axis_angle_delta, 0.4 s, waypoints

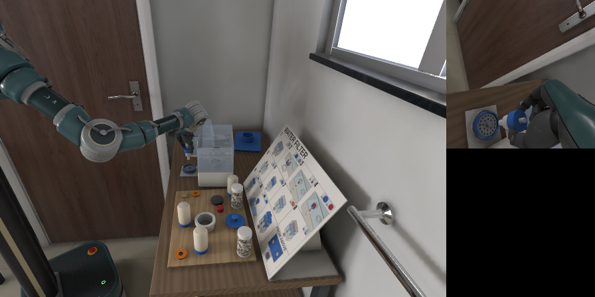R 573 -224 117, 24 3 -97, -14 99 0, 16, tips 15 26 124, 15 70 125, 6 43 70, -10 40 62, -21 39 56. Base. Camera 138 -1043 628, 53 70 -49, 80 -60 0

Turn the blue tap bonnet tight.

position: 0.0 0.1 0.1; rotation: 0.00 -0.01 -1.00 23.7; gripper: 0.1; thumb: 0.1 1.0 -0.2; index: 0.2 -1.2 -0.3; middle: 0.0 0.0 -0.4; ring: 0.0 0.0 -0.4; little: 0.0 0.0 -0.2
base: 0.0 0.0 -0.1
